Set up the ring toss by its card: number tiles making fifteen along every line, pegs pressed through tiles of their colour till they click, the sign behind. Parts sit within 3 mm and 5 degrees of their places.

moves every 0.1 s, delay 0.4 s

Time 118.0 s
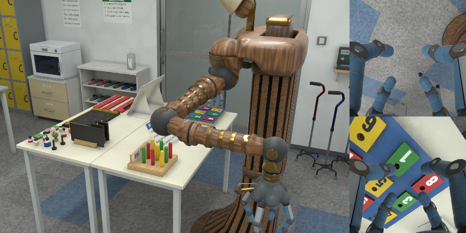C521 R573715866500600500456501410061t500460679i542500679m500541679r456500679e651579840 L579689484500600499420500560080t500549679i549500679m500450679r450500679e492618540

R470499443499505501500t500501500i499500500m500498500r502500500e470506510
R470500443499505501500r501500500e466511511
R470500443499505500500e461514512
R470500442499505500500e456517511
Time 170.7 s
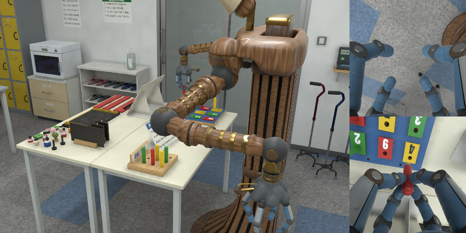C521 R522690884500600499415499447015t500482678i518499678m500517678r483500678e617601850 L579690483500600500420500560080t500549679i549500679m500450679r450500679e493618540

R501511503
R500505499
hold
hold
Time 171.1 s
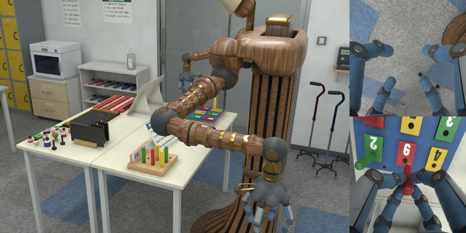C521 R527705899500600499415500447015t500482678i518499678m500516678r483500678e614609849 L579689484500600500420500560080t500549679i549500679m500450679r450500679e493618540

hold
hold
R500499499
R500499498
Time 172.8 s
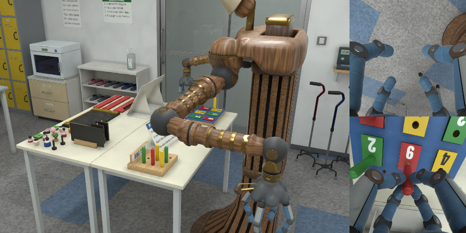C521 R526713899500600500415500447015t500482678i518499678m500516678r483500678e613614849 L579689483500600500420500560080t500549679i549500679m500450679r450500679e493618540

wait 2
R501503500
R501508500
R501511499
R501513499e497506499
R501513500e495504500
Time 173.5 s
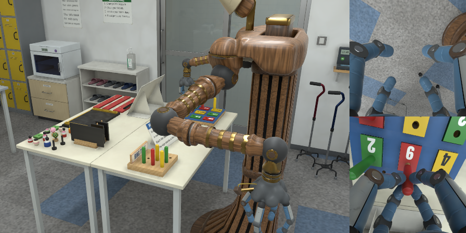C521 R526713899500600500415500447015t500482678i518499678m500516678r483500678e613614849 L579689483500600500420500560080t500549679i549500679m500450679r450500679e493618540

R501513500
R501512500
R502509500
hold
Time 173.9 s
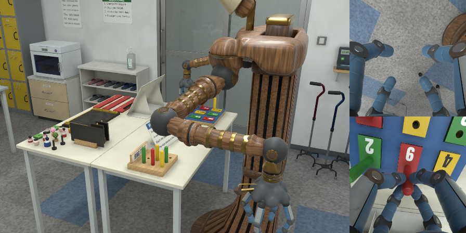C521 R526717899500600501415500447015t500482678i518499678m499516678r483500678e612616849 L579690483500600500420500560080t500549679i549500679m500450679r450500679e492618540

hold
R502503500
R502498500
R502498500
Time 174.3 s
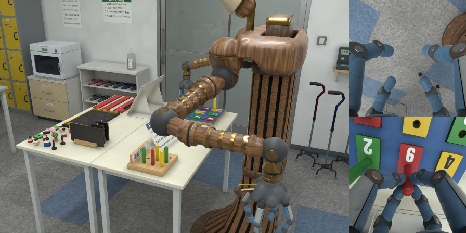C521 R526719899500600501415500447015t500482678i518499678m499516678r483500678e612617848 L579690483500600500420500560080t500549679i549500679m500450679r450500679e492618540

hold
hold
R501498499
Rt500516491i477499486m502478487r522500487
R501499500t500505497i492500496m501492496r508500496
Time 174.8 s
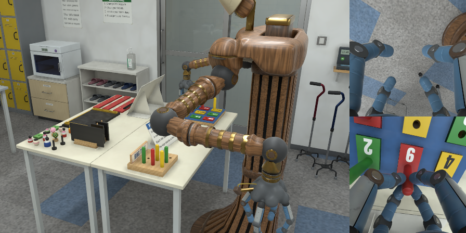C521 R526719899500600500415500447015t500482678i518499678m499516678r483500678e612617849 L579689484500600500420501560080t500549679i549500679m500450679r450500679e492618540

R501500500t500499500i501500500m500501500r499500500
Rt500499500
Rt500499499i501500499m500501499r499500499
Rt500498499i502500499m500502499r498500499
R501499500t500494500i506500500m500507500r493500500
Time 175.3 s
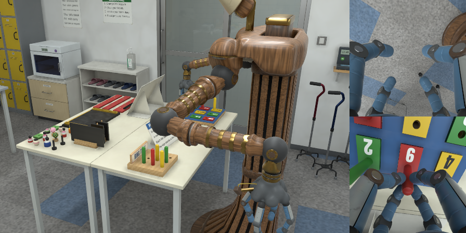C521 R526719899500600500415500447017t500481678i519499679m500517679r482500678e612617848 L579689483500600500420500560080t500549679i549500679m500450679r450500679e493618540

R501492500t500488500i512500500m500515500r486500500
R500483499t500491501i511501501m500512501r488500501
R499471493t500495501r493500501e505484502
R498462484e507477503
R495457472i501500500e511472502
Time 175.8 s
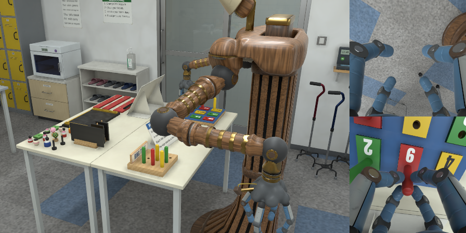C521 R527718899500600500415500447028t500475678i524499678m499523678r477500678e613616849 L579689484500600500420500560080t500549679i549500679m500450679r450500679e493618540

R492458459499500500500e512474501
R489466448e506479501
R488476442e503484500 Le499501501
R487487440e498489501
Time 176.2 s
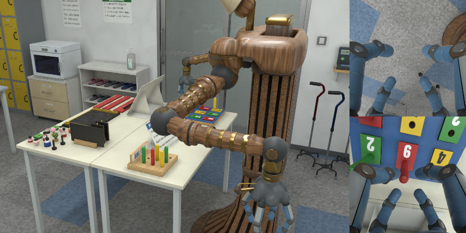C521 R525705895500600501415500447045t500468679i533500679m499532679r467500679e617606849 L579689484500600500420500560080t500549679i549500679m500450679r450500679e493618540

R486496439e495497500
R486499438e489500501
R487500439e486500501
R488501439e483502501
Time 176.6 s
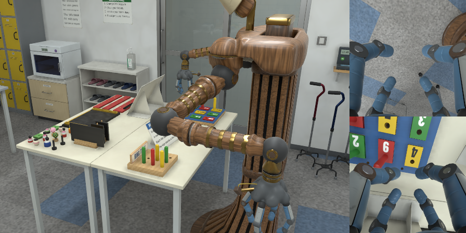C521 R520691872500600501415500447046t500467679i533500679m499533679r467500679e620598850 L579689483500600500420500560080t500549679i549500679m500450679r450500679e493619540

R487500439e479502501
R487500439e475502501
R487500440
R488500440
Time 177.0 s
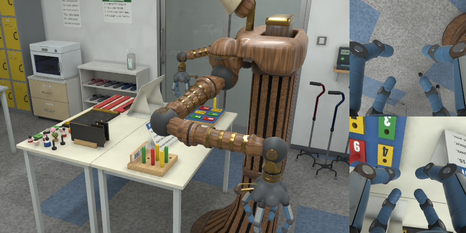C521 R514691845500600501415500447046t500467679i533500679m499533679r467500679e614598850 L579689483500600500420500560080t500549679i549500679m500450679r450500679e492619540

R488499440e466505498
R488499440e461504496
R487500440e458507494
R487500440e454507491
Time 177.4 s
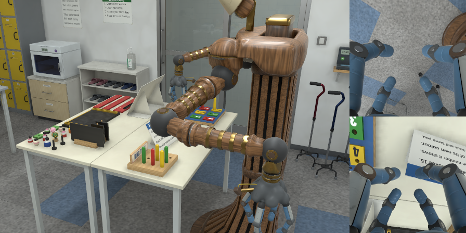C521 R508691821500600501415500447046t500467679i533500679m499533679r467500679e606599850 L579690483500600500420500560080t500549679i549500679m500450679r450500679e492619540

R488500440e453507489
R488500441e452508486
R488499441e450509482
R488500440e448509478
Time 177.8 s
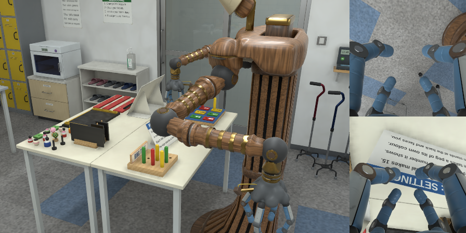C521 R501691791500600500415500447046t500467679i533500679m499533679r467500679e583601847 L579689483500600500420500560080t500549679i549500679m500450679r450500679e493618540

R488500440e447508474
R488499441e448508470
R488499441e449509466
R488499440e451507464
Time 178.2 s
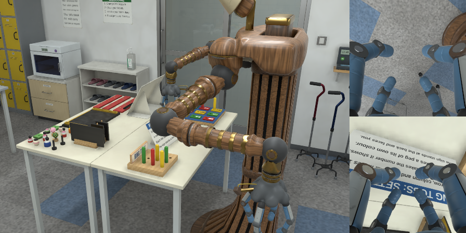C521 R495691764500600500415500447046t500467679i533500679m499533679r467500679e561605839 L579690483500600500420500560080t500549679i549500679m500450679r450500679e493619540

R488500440e452507459
R488501441e456507458
R488504441e458509453
R488510441e462512452
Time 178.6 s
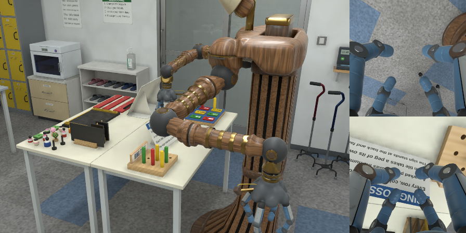C521 R489691738500600501415501447046t500467679i533500679m499533679r467500679e538608825 L579690483500600500420501560080t500549679i549500679m500450679r450500679e493619540

R489517441e466515450
R490523447e472517452
R491525455e479518457
R494520469e487514470
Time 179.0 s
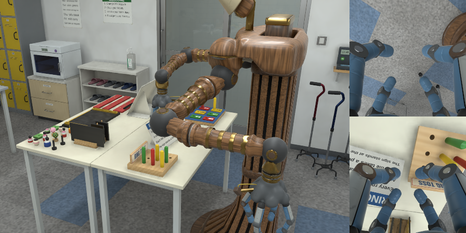C521 R482693711501600501415501447046t500467679i533500679m499533679r467500679e518611804 L579690483500600500420501560080t500549679i549500679m500450679r450500679e493618540

R497512483
R499505493
hold
hold
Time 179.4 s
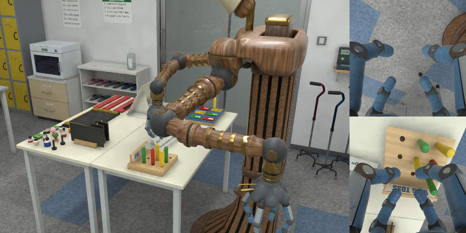C521 R478703689501600501415501447046t500468679i533500679m499533679r467500679e508618786 L579690483500600500420501560080t500549679i549500679m500450679r450500679e493618540

hold
hold
hold
R502499502
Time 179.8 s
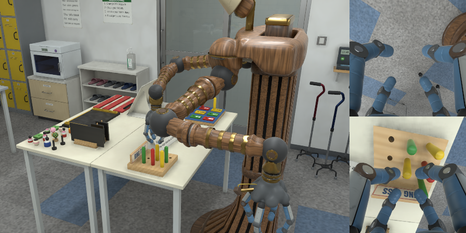C521 R477705685500600500415500447046t500468679i533500679m499533679r467500679e508619784 L579689483500600500420500560080t500549679i549500679m500450679r450500679e493618540

hold
hold
hold
R501512501t500503500i498500500m501498500r503500500
R501524501t500505500i496500500m501495500r505500500
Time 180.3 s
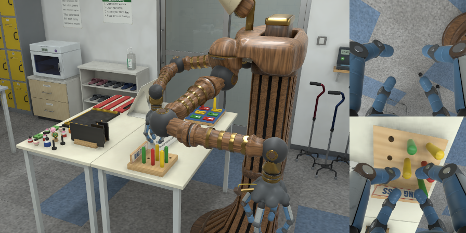C521 R477705686500600500415500447046t500468679i533500679m499533679r467500679e508619784 L579690483500600500420500560080t500549679i549500679m500450679r450500679e493618540

R501528501t500505500i496500500r505500500
R501524500t500505500i495500500m500495500r505500500e501512495
R501517500t500505500i495500500m500495500r505500500e500507495
R502509500t500505500i495500500m500495500r505500500
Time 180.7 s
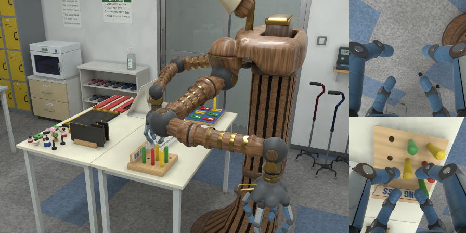C521 R477709686500600500415500447043t500469679i532500679m500532679r469500679e509622784 L579690483500600500420500560080t500549679i549500679m500450679r450500679e493619540

Rt500505500i495500500m500495500r506500500
R501500501t500505500i495500500m500495500r506500500
Rt500505500i495500500m500495500r506500500
Rt500506500i495500500m500494500r506500500
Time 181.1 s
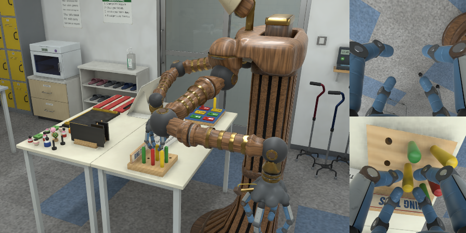C521 R477718686500600500415500447030t500476679i526500679m500526679r475500679e509626783 L579690483500600500420500560080t500549679i549500679m500450679r450500679e493618540

Rt500501500i495500500m500499500r506500500
Rt500505497i494500497m500492496r507500496
Rt500513492i482500489m500480488r519500488
Rt500521487i472500481m500470481r529500480
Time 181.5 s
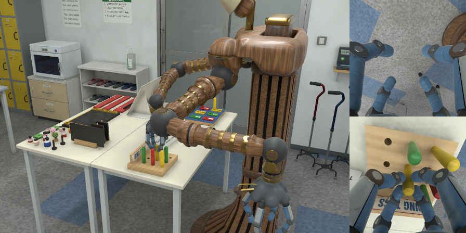C521 R477719686500600500415500447020t500482680i521500679m500521680r481500680e509626783 L579690483500600500420500560080t500549679i549500679m500450679r450500679e493618540

Rt500522486i469500479m500468478r531500478
R502498501
R502491501i470500480r530501479
R501483501m500469479
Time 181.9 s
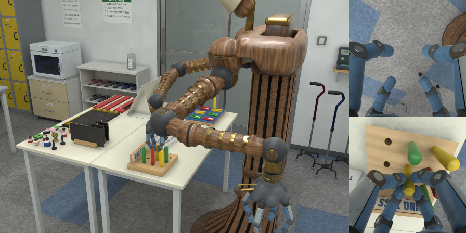C521 R477719686500600500415500447016t500483679i519500679m500519679r483500679e509626783 L579690483500600500420500560080t500549679i549500679m500450679r450500679e493618540

R502472502
R503462505e497479505
R506458515e501475514
R511461526e508477525
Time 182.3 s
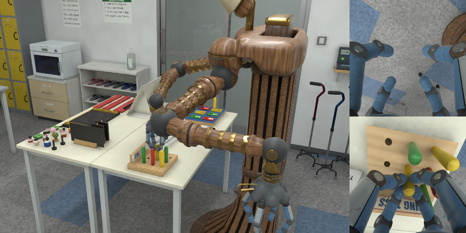C521 R477716686500600500415500447015t500484678i519500678m500519679r484500679e509625784 L579690483500600500420500560080t500549679i549500679m500450679r450500679e493618540

R516472540e517483536
R519483552e526488545
R521493558e533492549
R522498559e537495547
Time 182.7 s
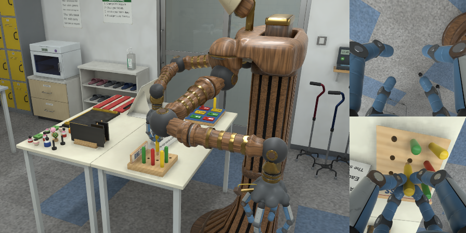C521 R478703689499600500415500447015t500484678i519500678m500519679r484500679e509618788 L579690483500600500420500560080t500549679i549500679m500450679r450500679e493618540

R522500559e541496546
R522500559e544495543
R522500559e547492541
R522500559e550492538
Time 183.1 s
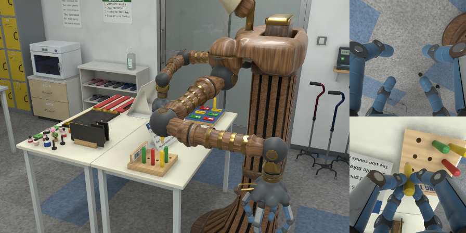C521 R486694713499600499415499447015t500484678i519500678m500519679r484500679e526611813 L579689483500600500420500560080t500549679i549500679m500450679r450500679e493618540

R522500559e554492536
R522500559e555491531
R522500559e555489526
R522499558e557489523
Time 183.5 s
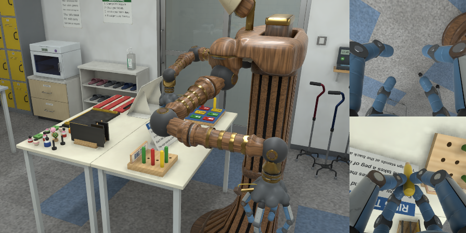C521 R496694738499600499415499447015t500484678i519500678m500519679r484500679e548608832 L579690483500600500420500560080t500549679i549500679m500450679r450500679e493619540

R521499559e556489518
R521500558e555489514
R522500558e554489510
R522499559e553488507
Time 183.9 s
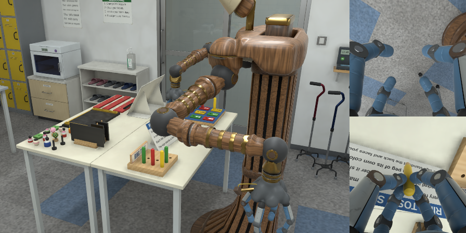C521 R505694764499600499415499447015t500484678i519500678m500519679r484500679e575604845 L579690483500600500420500560080t500549679i549500679m500450679r450500679e493619540

R522499559e551490504
R522499558e548491501
R522500558e545490499
R521500558
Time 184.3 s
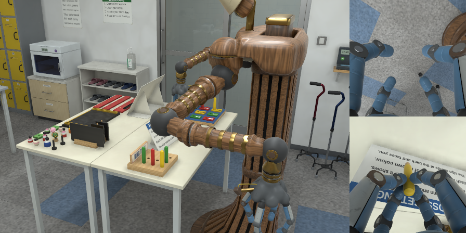C521 R515694790500600499415500447015t500484678i519500678m500519679r484500679e600599850 L579690483500600500420500560080t500549679i549500679m500450679r450500679e493619540

R521500559
R522499559e533494495
R522500559e528494495
R521500558e523496495
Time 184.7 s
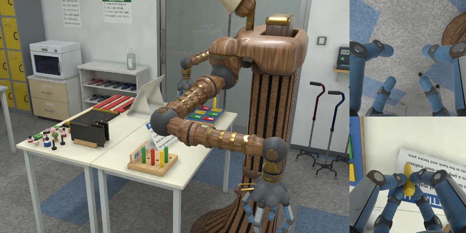C521 R524694816500600499415499447015t500484678i519500678m500519679r484500679e621596849 L579690483500600500420500560080t500549679i549500679m500450679r450500679e493618540

R521500558e520498495
R522500558e517500496 Le499500500
R522499558e512502497
R521502557t500520487i470501479r530502479e508504498
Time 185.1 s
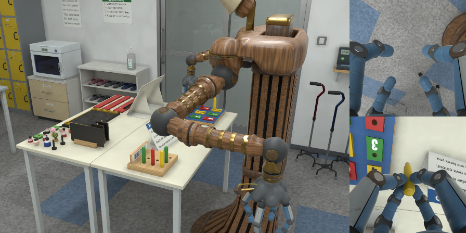C521 R533694842500600499415499447015t500484678i519500678m500519679r484500679e634594847 L579689483500600500420500560080t500549679i549500679m500450679r450500679e493618540

R520510554e504510499
R518516549e501511500
R514521537
R509523525
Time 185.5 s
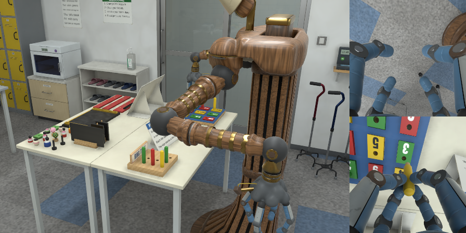C521 R541694864500600499415499447015t500484678i519500678m500519679r484500679e639594846 L579689483500600500420500560080t500549679i549500679m500450679r450500679e492618540

R505519512
R501511503
R500505499
hold
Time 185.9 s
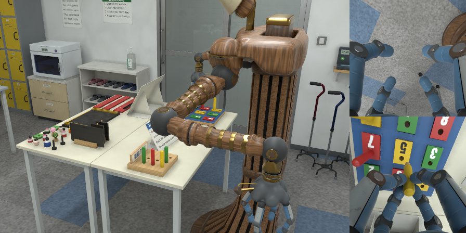C521 R550702887500600499415499447015t500484678i519500678m500519679r484500679e640601845 L579689484500600500420500560080t500549679i549500679m500450679r450500679e492618540

hold
hold
hold
hold
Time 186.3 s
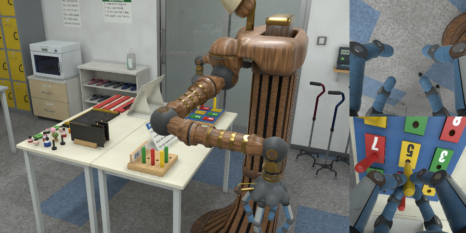C521 R550707889500600500415500447015t500484678i519500678m500519679r484500679e639604846 L579689483500600500420500560080t500549679i549500679m500450679r450500679e492618540

hold
R501499499
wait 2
R501505500499500501500
R502511500499500502500
R502512500
R502510500500500501500e499504500
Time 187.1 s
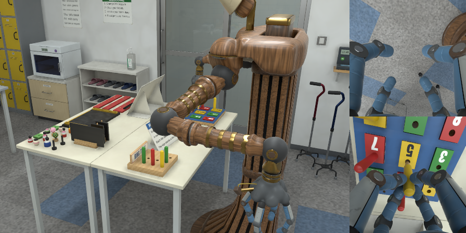C521 R550707889500600500415500447015t500484678i519500678m500519679r484500679e639604846 L579689483500600500420500560080t500549679i549500679m500450679r450500679e492618540

R501507500
R501505500
R501503500
Rt500519488m501469479r530502479
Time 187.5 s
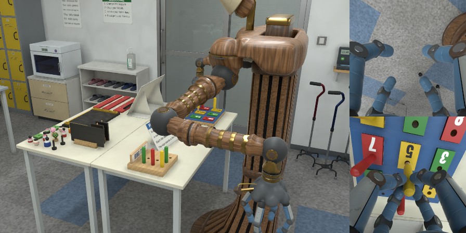C521 R551711889498600499415498447015t500484678i519500678m500519679r484500679e640607845 L579689484500600500420500560080t500549679i549500679m500450679r450500679e492618540

hold
hold
R501503499
R501508499
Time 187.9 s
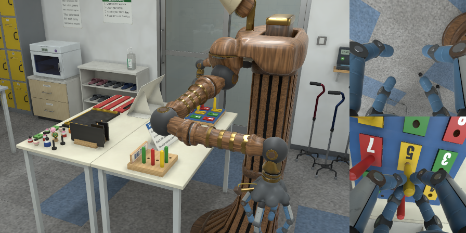C521 R551713889498600499415498447015t500484678i519500678m500519679r484500679e639608845 L579689483500600500420500560080t500549679i549500679m500450679r450500679e492618540

R501511500
R501513500
R501513500
R501514499
R501512500
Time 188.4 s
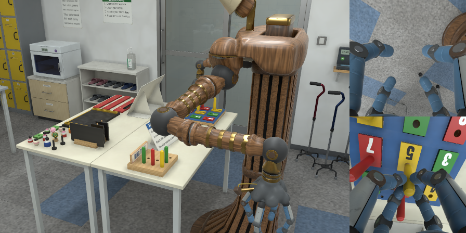C521 R551715889498600499415498447015t500484678i519500678m500519679r484500678e639610845 L579689483500600500420500560080t500549679i549500679m500450679r450500679e492618540

R501509500
hold
Rt500520487i470500480m499469479r530500479
hold
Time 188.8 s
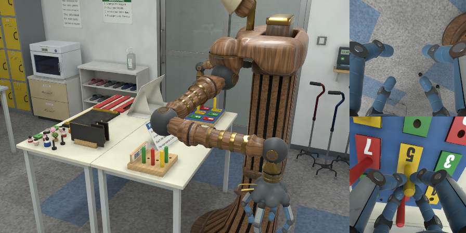C521 R551719889498600499415498447015t500484678i519500678m501519678r484500678e638612845 L579690483500600500420500560080t500549679i549500679m500450679r450500679e492618540

hold
R501503499
R501498499
R501498500e499496501
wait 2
